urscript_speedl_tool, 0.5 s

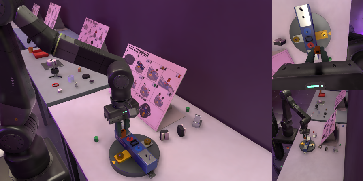R -48 501 545, 0 100 0, -86 0 -51, 19. Base. Camera 613, 0 51 86, 100 0 0

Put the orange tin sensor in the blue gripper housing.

speedl(in_tool([0.054, -0.055, 0.016, 0.00, -0.02, -0.16]), a=5)
rq_move(254)
set_base([0.000, 0.000, 0.000])
